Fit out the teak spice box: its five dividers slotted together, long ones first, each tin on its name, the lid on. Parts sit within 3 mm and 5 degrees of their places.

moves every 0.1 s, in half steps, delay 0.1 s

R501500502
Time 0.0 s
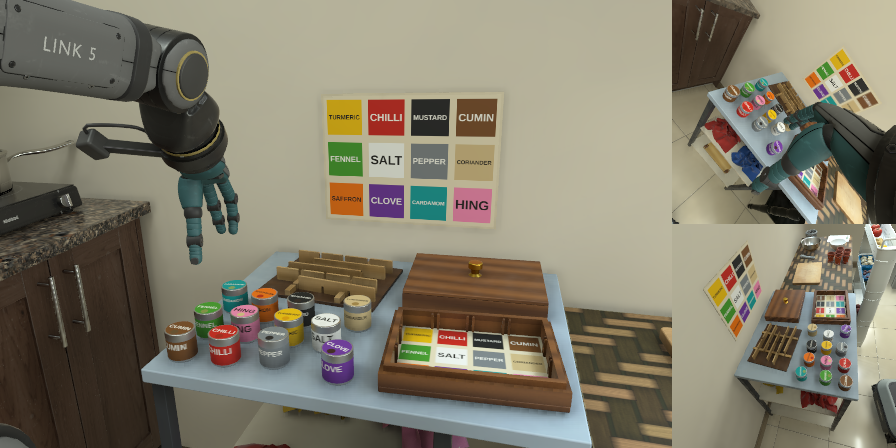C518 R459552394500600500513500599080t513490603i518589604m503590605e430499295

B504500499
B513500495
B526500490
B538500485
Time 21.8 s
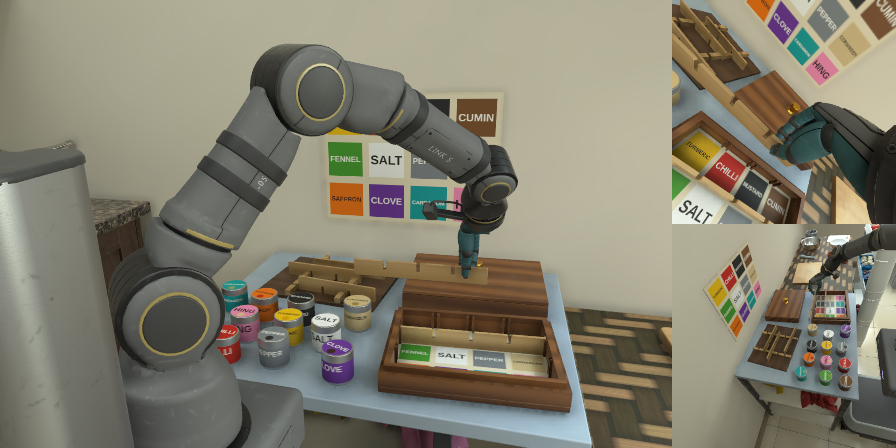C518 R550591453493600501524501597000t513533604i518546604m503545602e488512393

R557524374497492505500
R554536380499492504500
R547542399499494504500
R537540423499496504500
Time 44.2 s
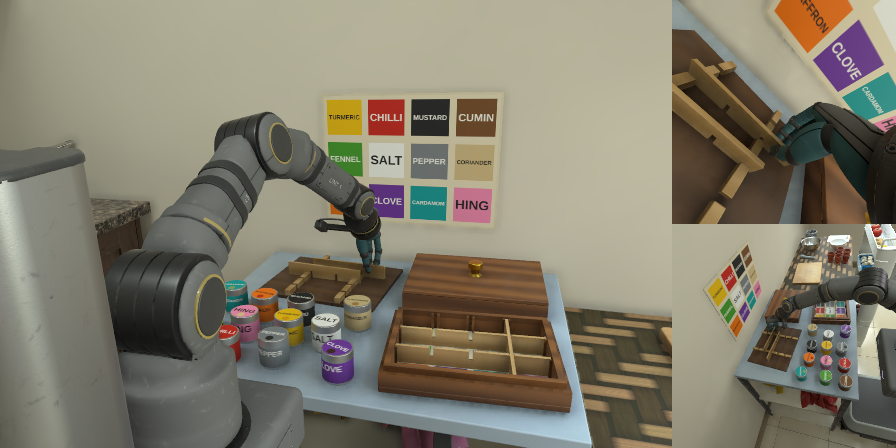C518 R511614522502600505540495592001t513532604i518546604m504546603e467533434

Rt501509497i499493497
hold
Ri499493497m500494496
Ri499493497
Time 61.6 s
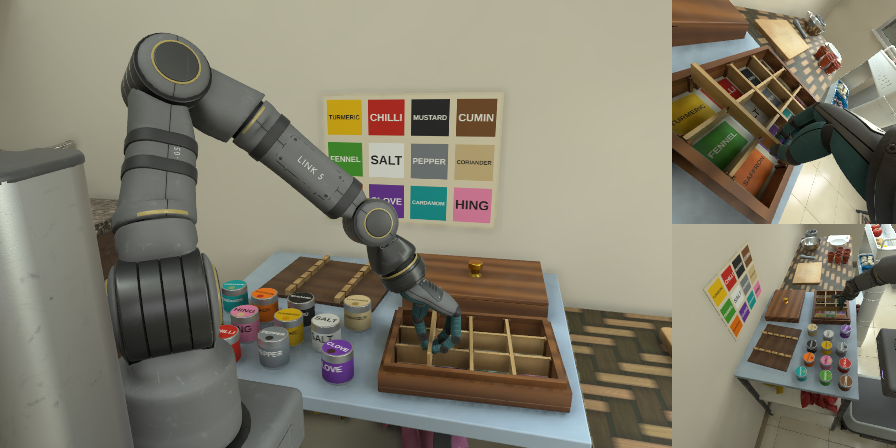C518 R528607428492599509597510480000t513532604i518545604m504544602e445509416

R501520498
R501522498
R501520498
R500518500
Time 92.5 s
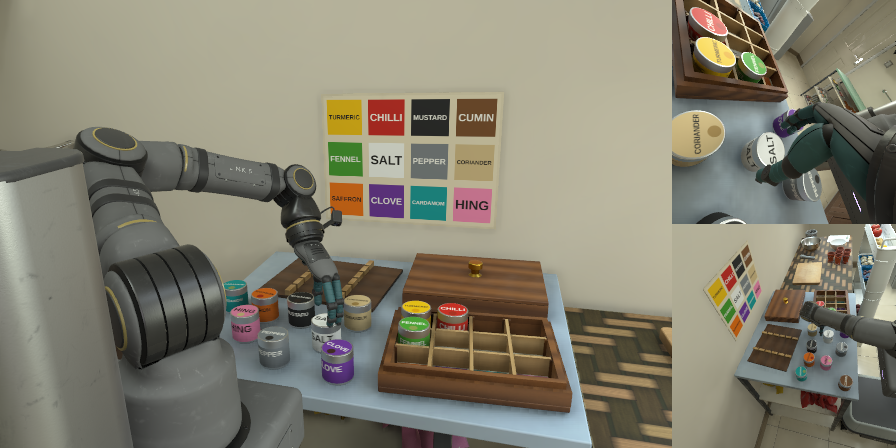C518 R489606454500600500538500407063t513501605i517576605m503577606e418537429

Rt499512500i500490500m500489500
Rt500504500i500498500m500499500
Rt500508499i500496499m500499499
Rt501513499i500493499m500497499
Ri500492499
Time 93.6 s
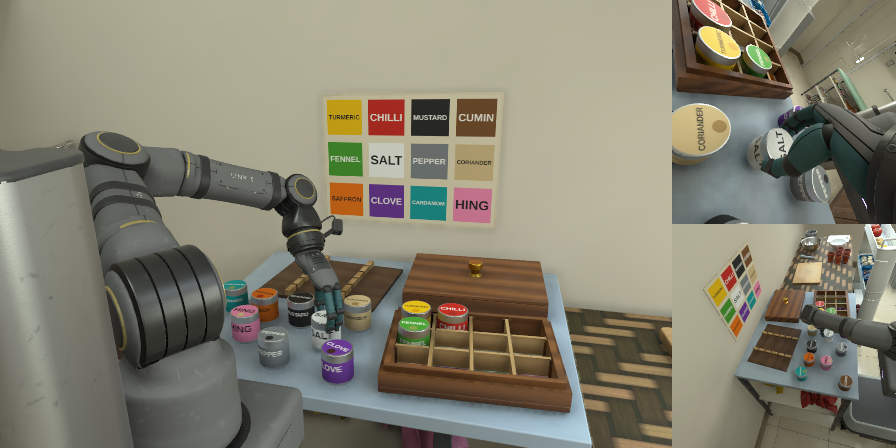C518 R489606454500600500538500407043t513511604i518567605m503567605e418537430

R524404494500498500500
R550422484500496500500
R581452476500492500500e536486512
R605474469500490500500
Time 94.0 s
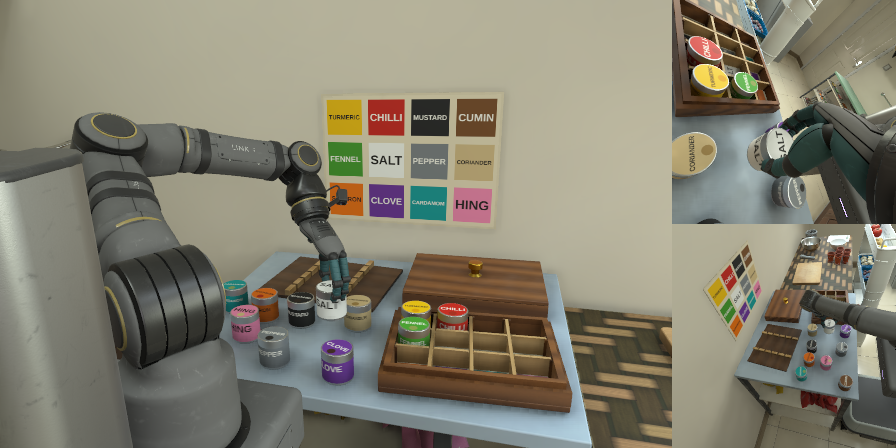C518 R493593453500600500539500408043t513511604i518567605m503567605e420532428

R616490466500490500500
R621496463500488500500
R621500463501488498500
R621502463501488498500
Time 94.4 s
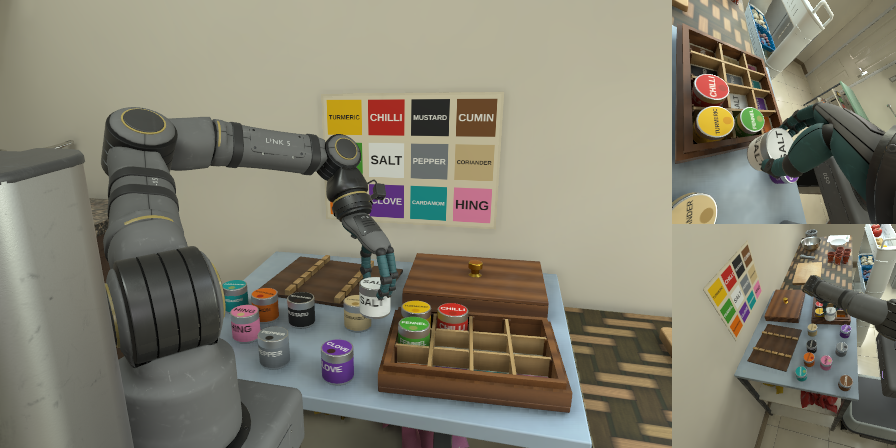C518 R514591446499600500545501411043t513511604i518567605m503567605e432531432

R619504465501488498500
R614506466500490500500
R598506472500490500500
R576506478
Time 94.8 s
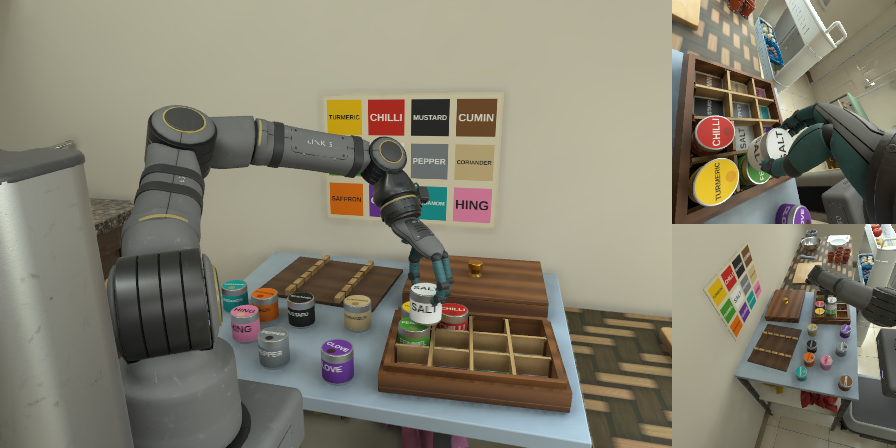C518 R531592441499600500550500413043t513511604i518567605m503567605e442531435

R547504487
R522502493501498498500
hold
hold
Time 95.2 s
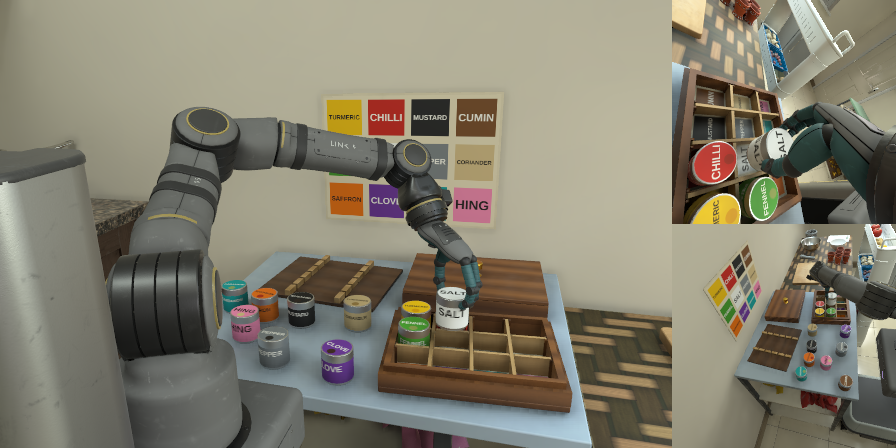C518 R539593439500600500552500415043t513511604i518567605m503567605e449532436

hold
R500518500
R500536500
R501558498
R501566498
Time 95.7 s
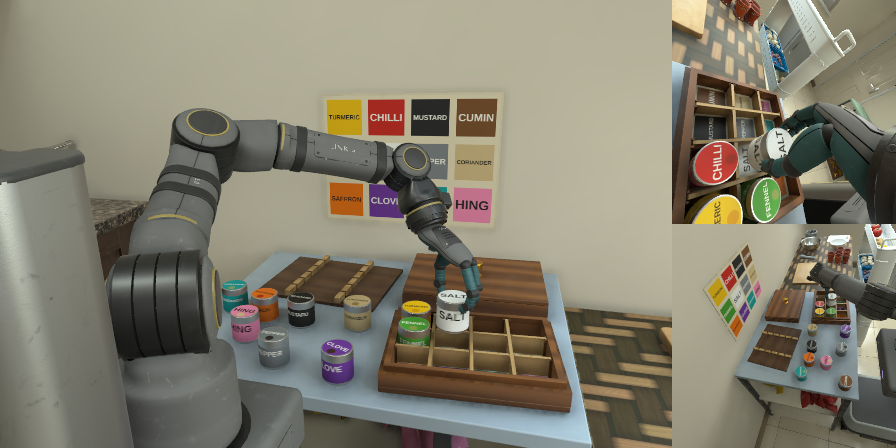C518 R539595439500600500552500415043t513511604i518567605m503567605e449533436

R501562498
R500550500
R500528500
hold
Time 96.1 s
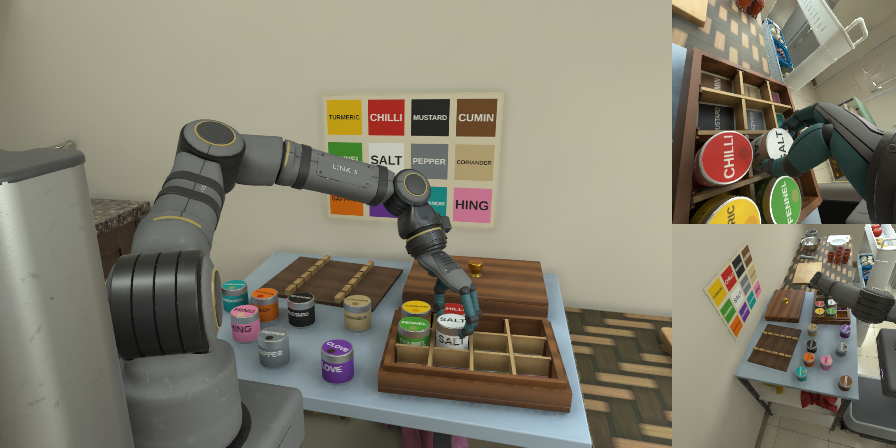C518 R539606439500600500552500415043t513511604i518567605m503567605e451537438

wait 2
R502500501t500511499i499493499m501496499
R502502501t500504500i500498500m500499500
Rt500499500i500501500m500501500
Rt500499500i500501500m500501500
Rt500498500i500502500m500502500
R500496500t500498500i500502500m500503500
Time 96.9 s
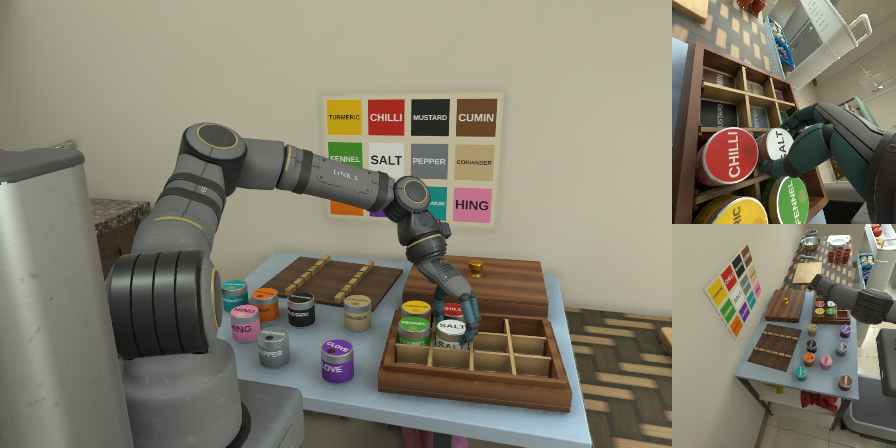C518 R539607439500600500552500415047t513509604i518568605m503569605e451538438

R500478500t500494500i500506500m500506500e494496498
R495458503t500490500i500511500m500510500e489488495
R473452516500502500500i500509500
R444458531500504500500t500495500
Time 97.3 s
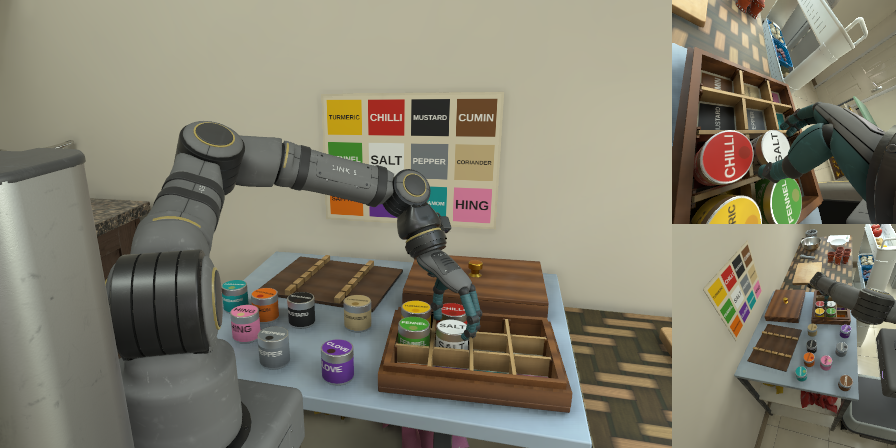C518 R538603439500600500552500415062t513502605i518576605m503576605e450537438

R416474546500506500500
R397486556500508500500
R387496561500510500500
R382500562499510502500
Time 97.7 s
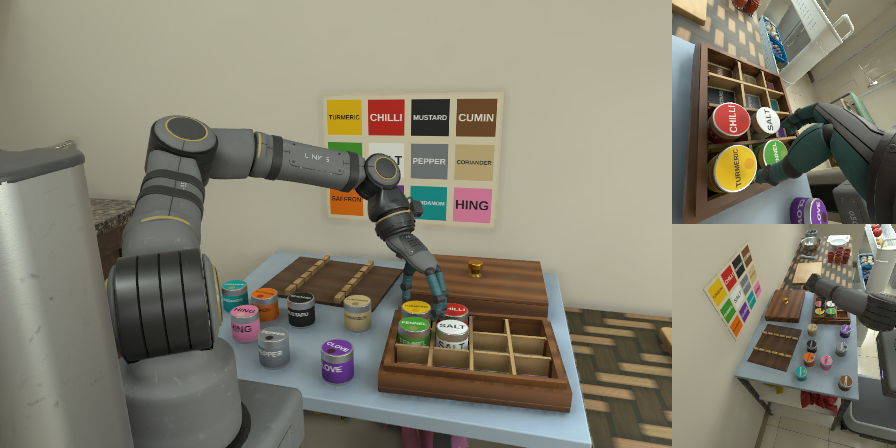C518 R525599447500600500549500413068t513499605i518579605m503580605e441535436

R382500564499510502500
R384500565499510502500
R384500565499510502500e449514489
R384500565499510502500
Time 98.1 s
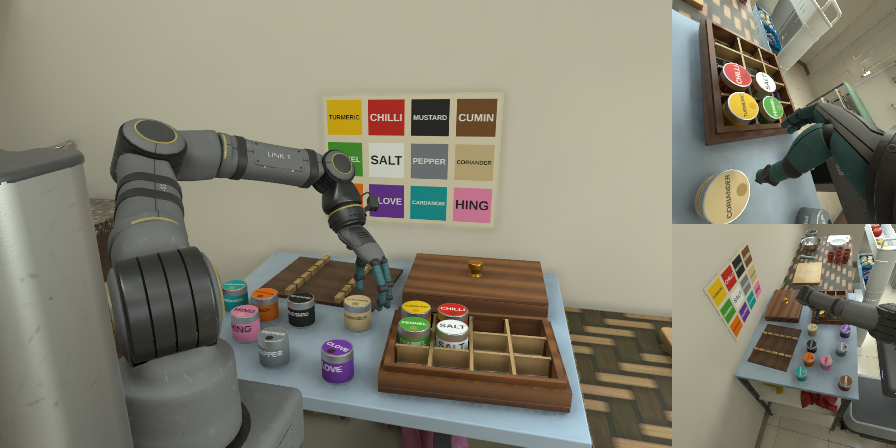C518 R505599458500600500544500410068t513499605i518579605m503580605e431535434

R384500565499510502500
R384500565499510502500
R384502565499510502500
R384506563499510502500
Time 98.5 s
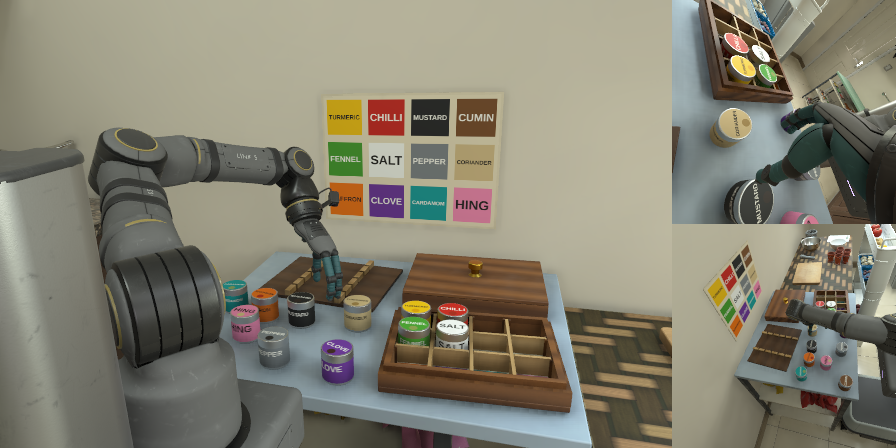C518 R483599470500600500538500408068t513499605i518579605m503580605e423538432

R387514561500510500500
R392520559500508500500
R408524551499508502500
R430526540
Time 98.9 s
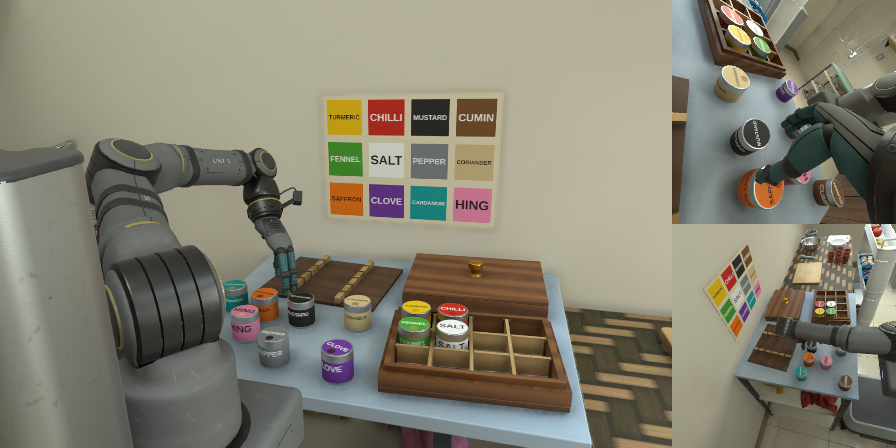C518 R465602479501600500534499406068t513499605i518579605m503580605e421542433

R459518524501504502500
hold
hold
hold
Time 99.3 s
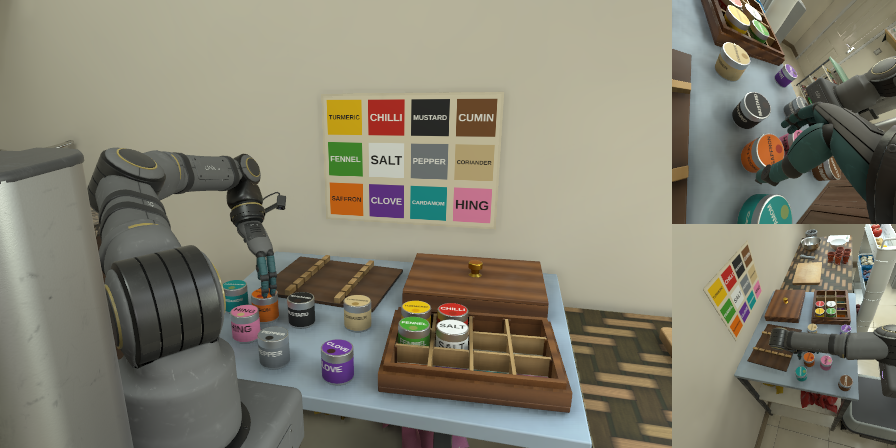C518 R460604483500600500532500405068t513499605i518579605m503580605e421544434

hold
hold
hold
R504500499
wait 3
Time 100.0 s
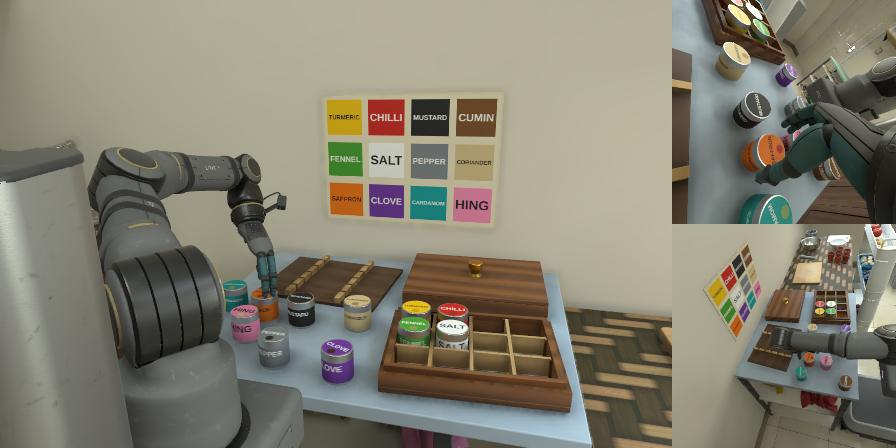C518 R460604483500600500532500405068t513499605i518579605m503580605e422544434

hold
R501522498t500505500i500494500m500494500
R499542498498502499500t500511500i500488500m500489500e495528505
R499544498t500511500i500487500m500488500
Rt500511500i500490500m500489500
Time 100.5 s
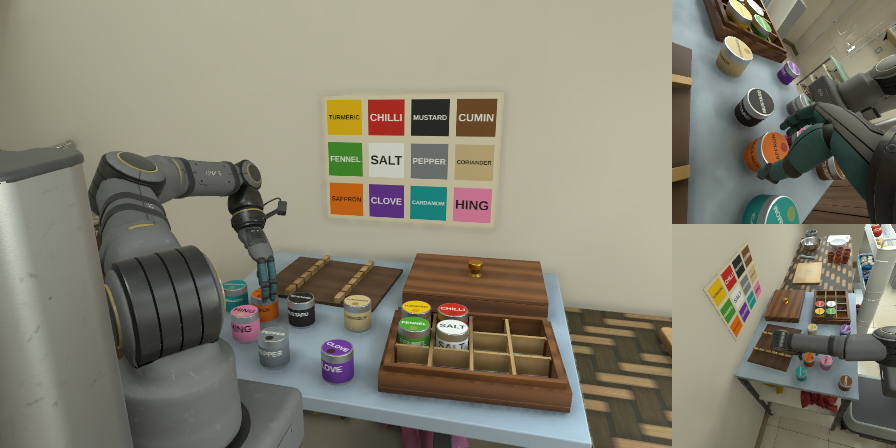C518 R460609482500600499531499405050t513507605i518569605m503570605e421548435

Rt500503500m500495500
Ri500499500m501500500
Rt500506499i499496499m500499499
Rt500512499i499493499m500497499
Rt500513499i499491499m500496499
R502498499t501514498i500490499m500494499
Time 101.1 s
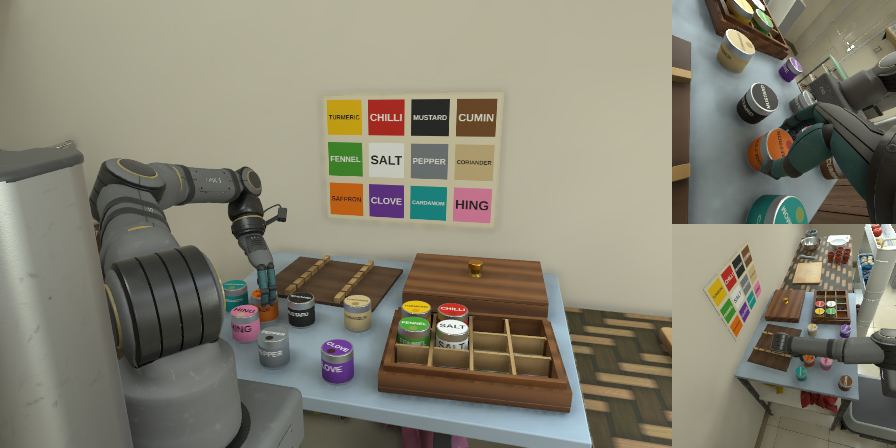C518 R460610482500600499531499405044t513510604i518566605m503567605e421548435

R502486499
R502470501i500490499
R502434501
R505408497
R522404479500498500500
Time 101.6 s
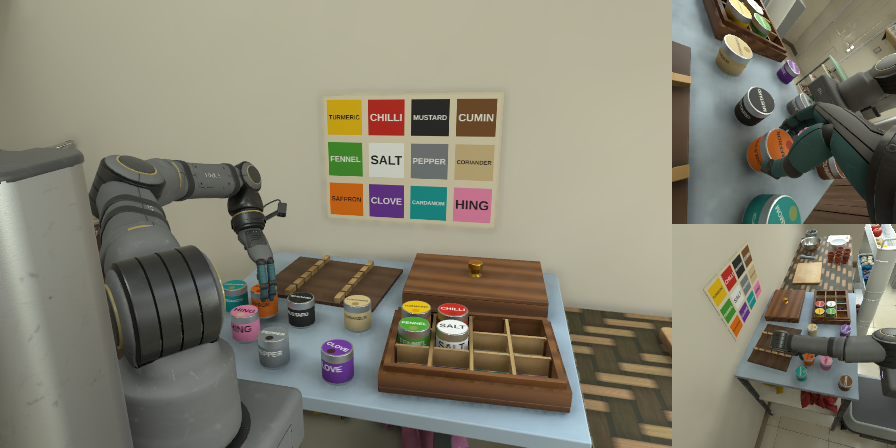C518 R460604482500600499531499405043t513510604i518565605m503566605e421544434

R546420460500494500500
R572450436500492500500
R590474422500490500500
R600492410500490500500e486466474
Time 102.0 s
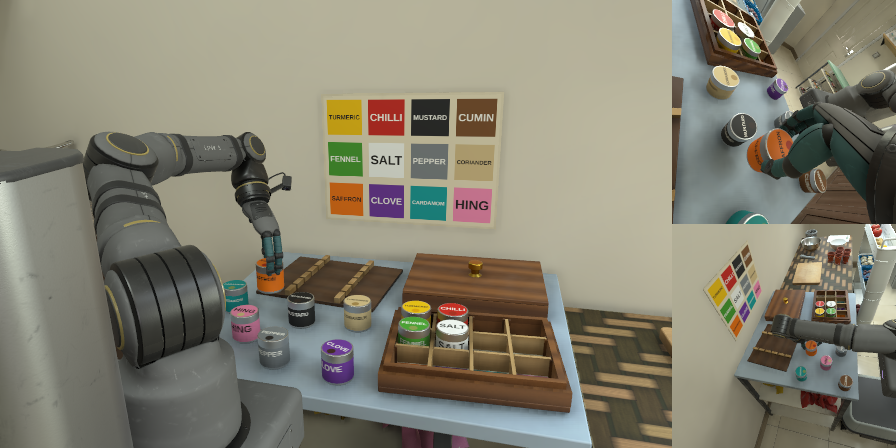C518 R465592477500600500533500406043t513510604i518565605m503566605e420538431

R605498407500488500500
R605500405498488499500
R607498406498488499500
R607500406498488499500
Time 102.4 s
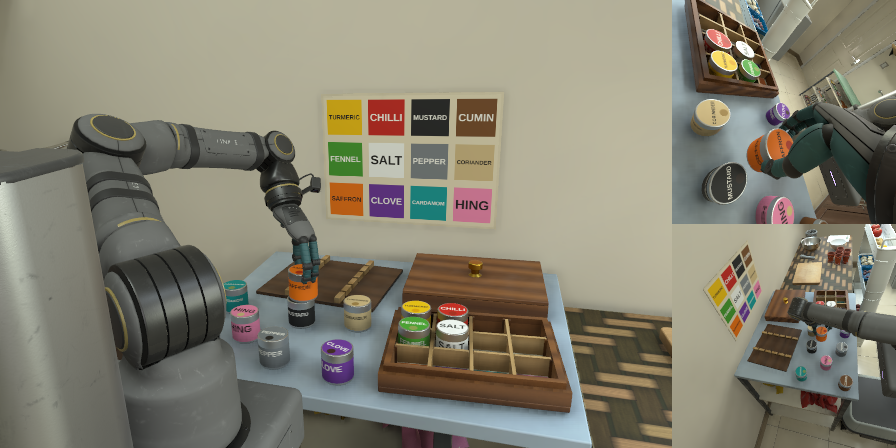C518 R484591461499600500540500408043t513510604i518565605m503566605e419530426

R607500406501490498500
R607500408501490498500
R607500408501490498500
R606502410499488498500
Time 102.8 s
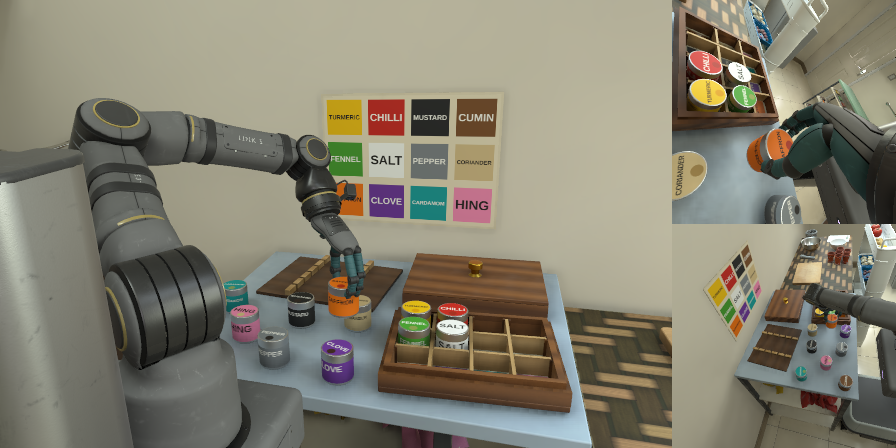C518 R501591445499600500545500411043t513510604i518565605m503566605e424526426

R602504411499488498500
R586506423501490498500
R570506438500492500500
R545504462
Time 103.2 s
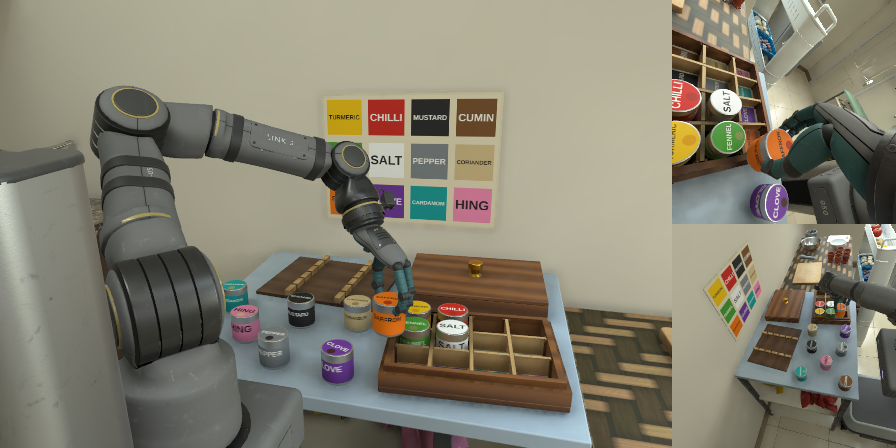C518 R515592433500600500550500414043t513510604i518565605m503566605e430524427

hold
hold
hold
hold
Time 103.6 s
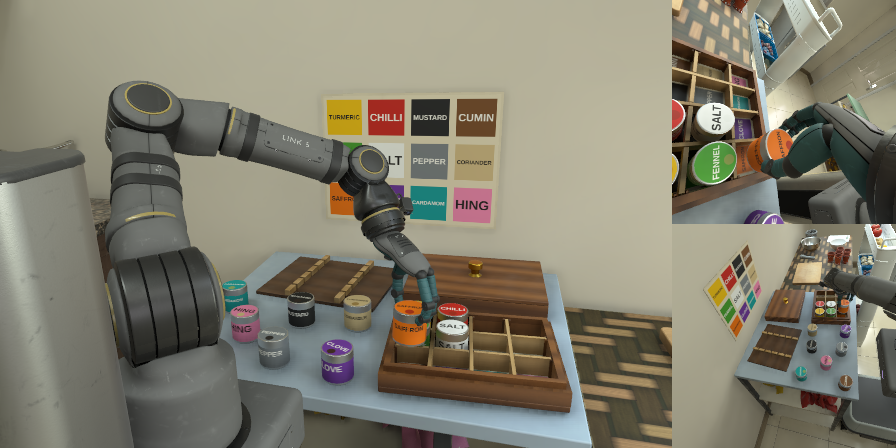C518 R521593428499600500552500415043t513510604i518565605m503566605e433523427

R502518501499500498500
R502536501499500496500
R502558501
R500566500
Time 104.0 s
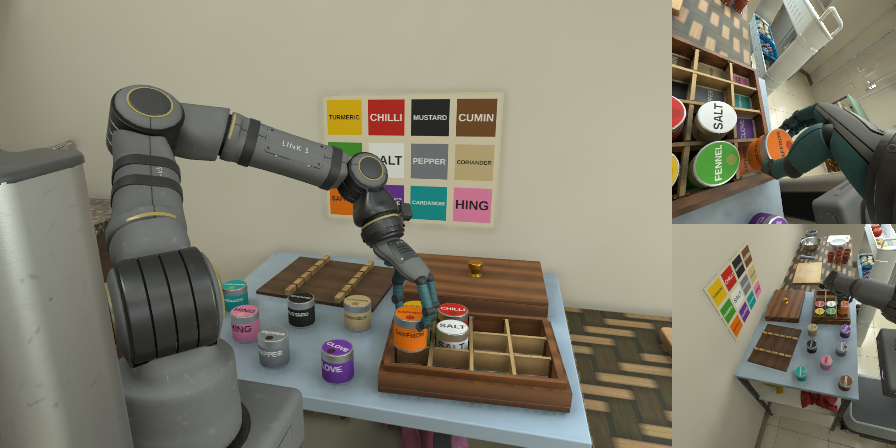C518 R521597428501600499552499415043t513510604i518565605m503566605e433525429

R500562500
R500548500
R500530500
hold
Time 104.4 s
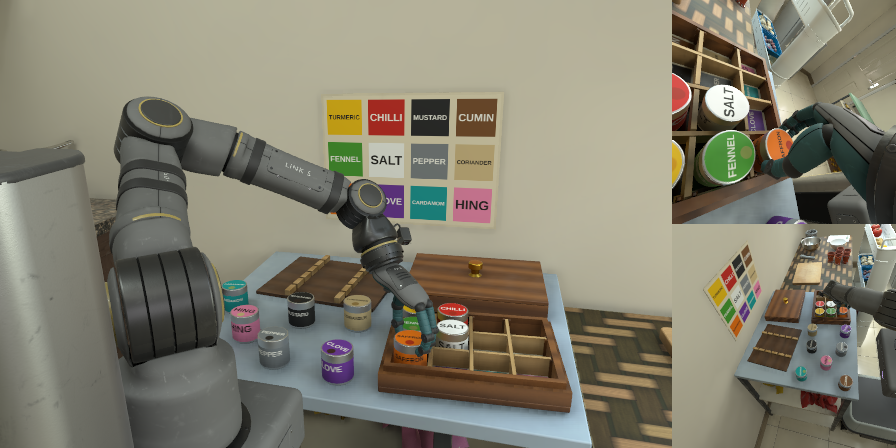C518 R521606428502600499552499415043t513510604i518565605m503566605e434528431

hold
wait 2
R502500501t500507500i499495500m500498500
Rt499500500i500499500m500499500
Rt500499500i500501500m500501500
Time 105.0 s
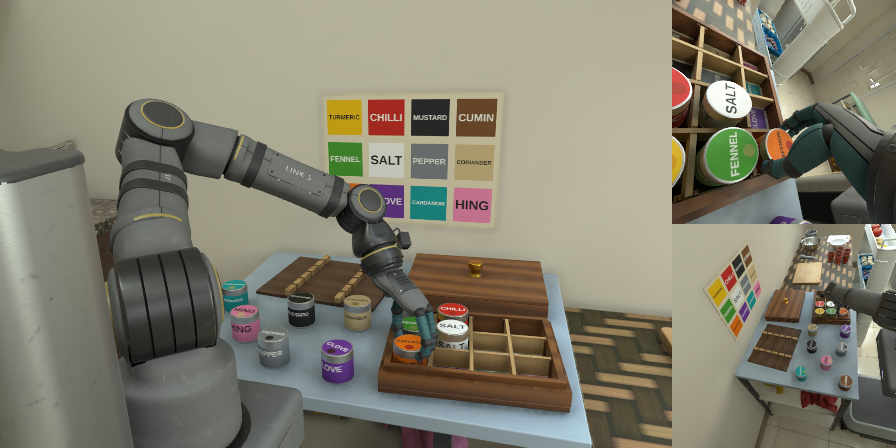C518 R521607428502600500552499415043t513510604i518566605m503566605e434529432

Rt500499500i500502500m500502500
Rt500498500i500503500m500503500
R502498501t500498500i500503500m500503500
R502478501t500492500i500509500m500508500e493496496
R498458499500502500500t500491500i500511500m500510500e488490491
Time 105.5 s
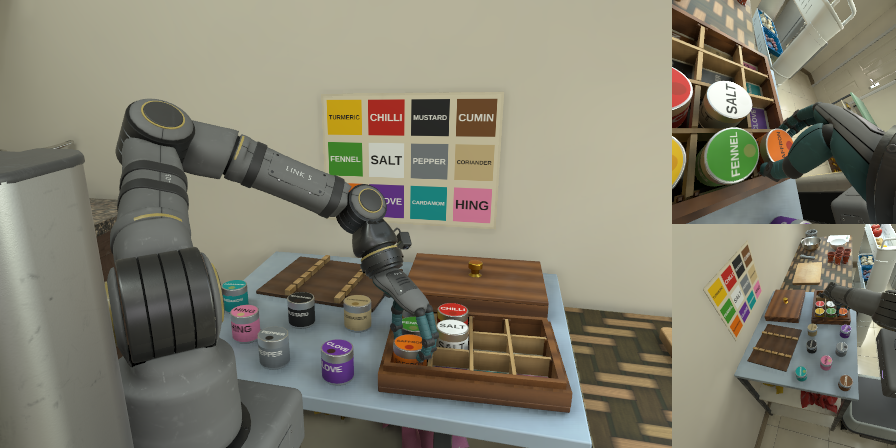C518 R521607428502600499552499415050t513506604i518569606m503570605e435529432

R474452504500512500500t500493500
R447460505501526502500t500497500
R423476509501536502500
R410492512499542502500
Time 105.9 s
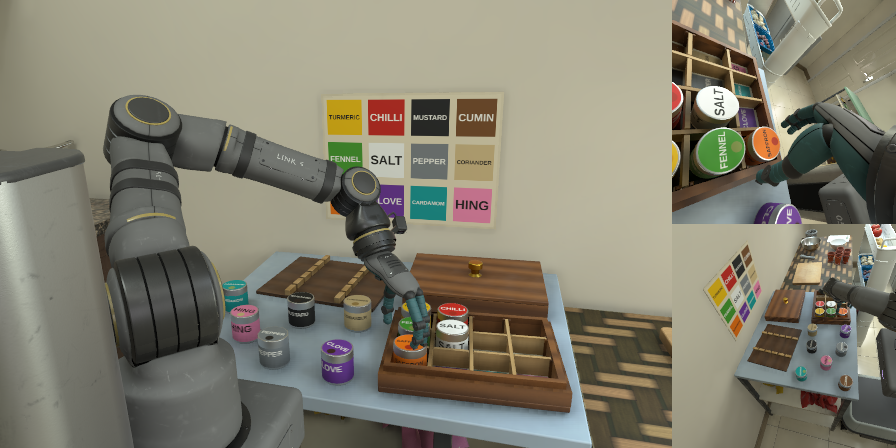C518 R514599429501600500542500409068t513499605i518579606m503579605e429527429

R406506513499544502500
R408518511499544502500
R419524510499540502500
R434526508499534502500
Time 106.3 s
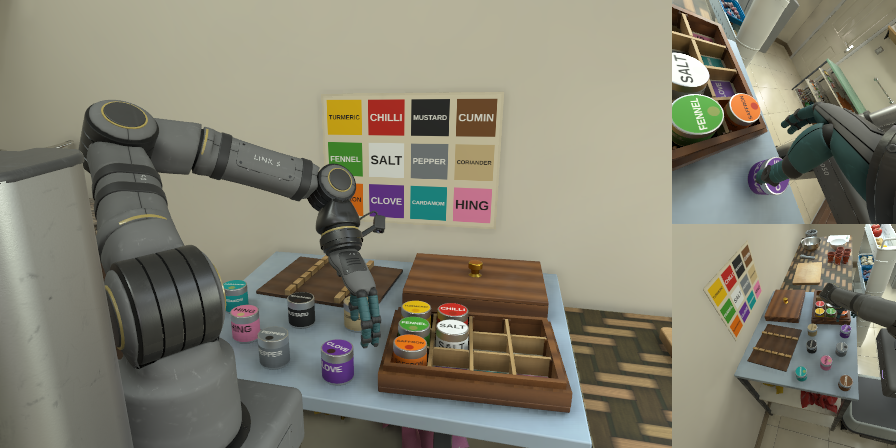C518 R499601431501600500520500402068t513499605i518579606m503579605e423529427

R457520505499522504500
hold
R494504500499504502500
hold
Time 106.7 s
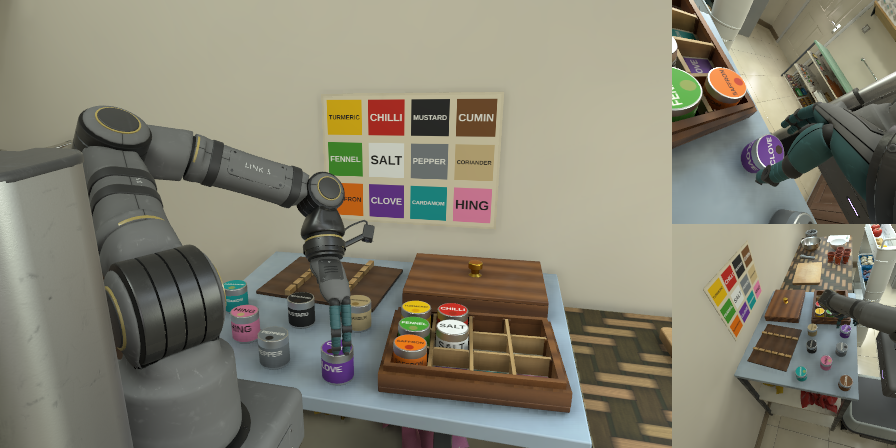C518 R494604432500600500510500401068t513499605i518579606m503579605e421530427

hold
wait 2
R500524500502502501500t500503500i500498500m501497500
R500546500t500508500i500493500m501492500
R501546498t500512500i500489500m500488500
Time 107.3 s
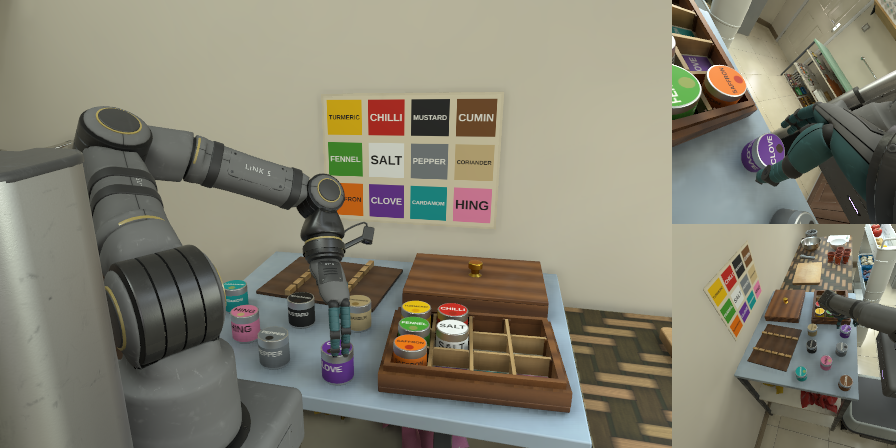C518 R493606432500600500509500400065t513500605i518578606m503578605e421530427

R502528499500502500500t500511500i500489500m500488500
Rt500510500i500490500m500495500
Rt500503500i500496500m500498500
Rt500501500i500499500
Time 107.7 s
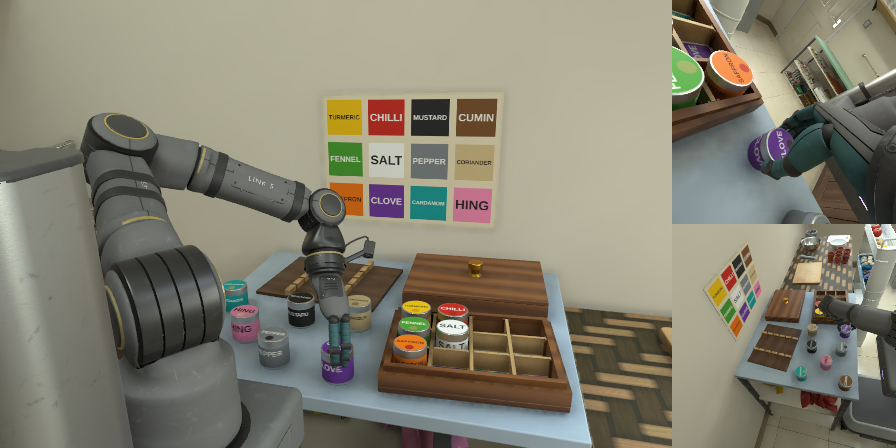C518 R493610431500600500508500400046t513509605i518567606m503568605e422532429

Rt501507499i499496499m500497499
Rt501512499i499493499m500495499
R502498501t501514499i499492499
R502486501t501514498i500491499m500493499
R502468501
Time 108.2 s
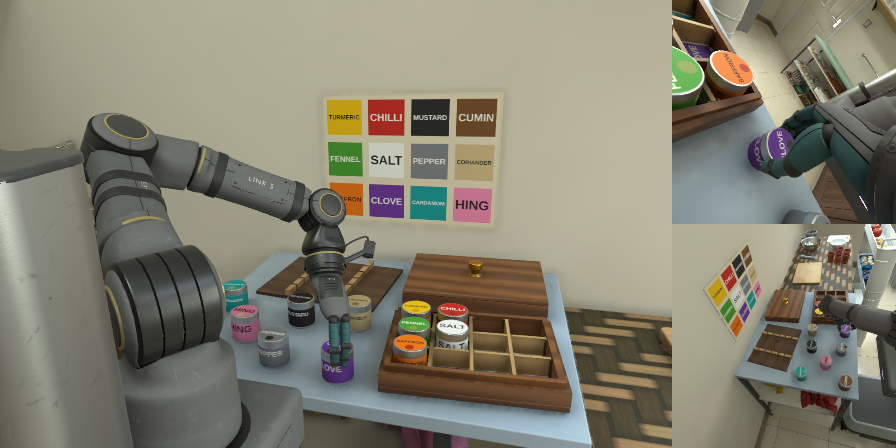C518 R493610431500600500508500400044t513511605i518567605m503567605e422532429

R500434500
R504408499500498500500t500514498
R526406496500490500500
R551422493500480500500
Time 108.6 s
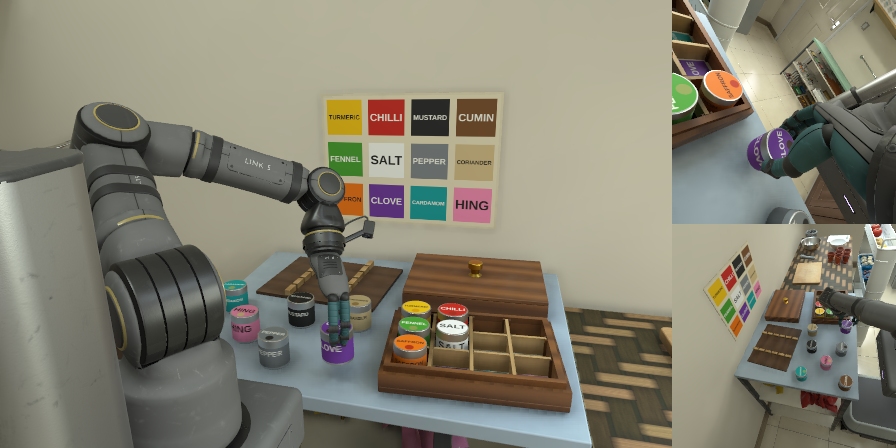C518 R494598431500600501510501400043t513510604i518566605m503567605e421527425

R584452487500472500500
R608474483500466500500
R621490480500464500500
R625498479500462500500
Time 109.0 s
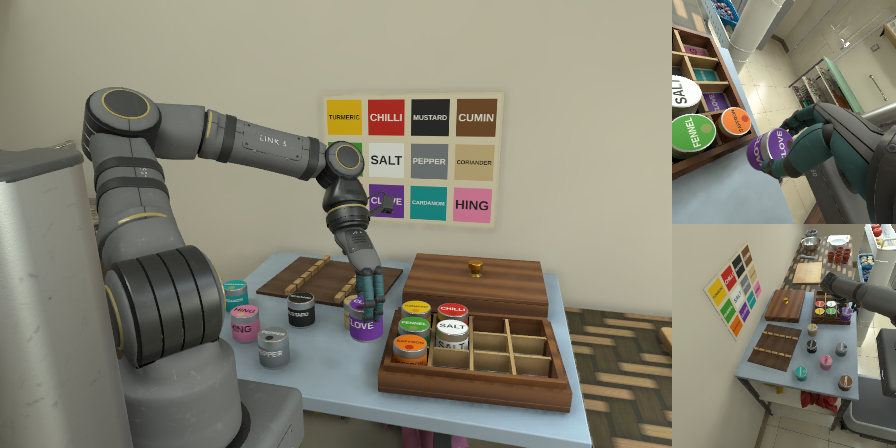C518 R507591429499600501524501403043t513510604i518566605m503567605e426524426

R625504481501462498500
R619506481501462498500
R602508483501468498500
R580506486501474498500
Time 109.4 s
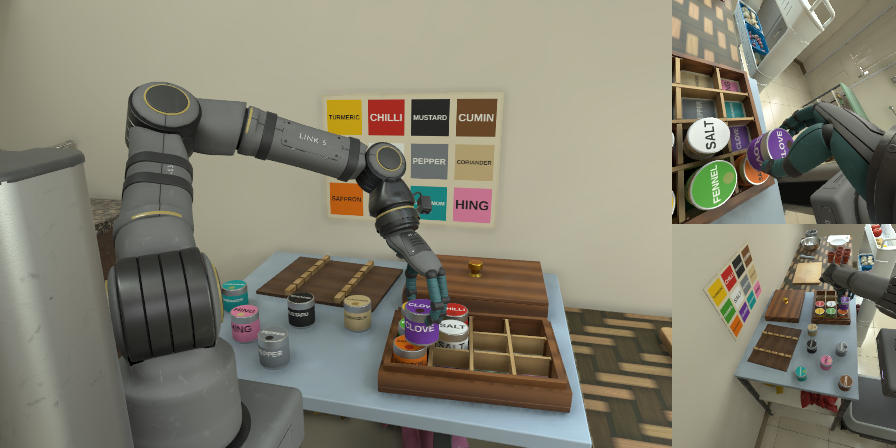C518 R527592426499600500544501410043t513510604i518566605m503567605e439523429

R551504493
R526502496
hold
hold
